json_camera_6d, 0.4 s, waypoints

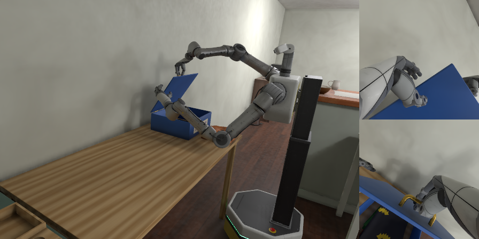R 5 -319 1788, 1 96 27, -88 -12 46, 0, tips 17 43 133, 24 56 135, 6 53 134, -11 56 131. L -96 -207 1658, 14 -50 85, 84 51 16, 57, tips 13 -14 134, 25 -87 135, 6 -87 135, -11 -88 131. Base. Camera 1426, 7 -95 -31
{"right": {"position": [0.005, -0.319, 1.788], "rotation": [-0.479, 0.237, -0.845, -0.878, -0.121, 0.463], "gripper": 0.000, "thumb": [0.017, 0.043, 0.133], "index": [0.024, 0.056, 0.135], "middle": [0.006, 0.053, 0.134], "ring": [-0.011, 0.056, 0.131]}, "left": {"position": [-0.096, -0.207, 1.658], "rotation": [0.521, -0.696, -0.494, 0.842, 0.515, 0.163], "gripper": 0.057, "thumb": [0.013, -0.014, 0.134], "index": [0.025, -0.087, 0.135], "middle": [0.006, -0.087, 0.135], "ring": [-0.011, -0.088, 0.131]}, "base": [0.000, 0.000, 0.000]}

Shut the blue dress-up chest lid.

{"right": {"position": [0.005, -0.323, 1.786], "rotation": [-0.488, 0.233, -0.841, -0.873, -0.130, 0.471], "gripper": 0.000, "thumb": [0.014, 0.064, 0.124], "index": [0.021, 0.036, 0.127], "middle": [0.006, 0.051, 0.133], "ring": [-0.011, 0.049, 0.128]}, "left": {"position": [-0.122, -0.204, 1.610], "rotation": [0.523, -0.696, -0.492, 0.842, 0.512, 0.170], "gripper": 0.058, "thumb": [0.012, -0.014, 0.134], "index": [0.025, -0.087, 0.135], "middle": [0.006, -0.087, 0.135], "ring": [-0.011, -0.089, 0.131]}, "base": [0.000, 0.000, 0.000]}
